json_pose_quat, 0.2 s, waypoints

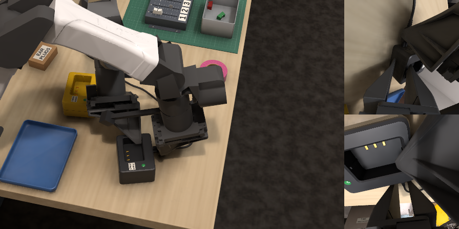R 425 -186 19, 17 14 -98, -34 94 8, 19. L 373 -184 34, 24 -64 -73, 28 -68 68, 25. Camera 516 -834 923, -8 63 -77, 98 19 6
{"right": {"position": [0.425, -0.186, 0.019], "rotation": [0.096, -0.166, 0.980, 0.056], "gripper": 0.019}, "left": {"position": [0.373, -0.184, 0.034], "rotation": [0.361, 0.914, 0.176, 0.063], "gripper": 0.025}}

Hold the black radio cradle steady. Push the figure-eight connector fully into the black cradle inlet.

{"right": {"position": [0.422, -0.187, 0.018], "rotation": [0.091, -0.167, 0.980, 0.055], "gripper": 0.009}, "left": {"position": [0.372, -0.184, 0.034], "rotation": [0.362, 0.914, 0.175, 0.063], "gripper": 0.024}}
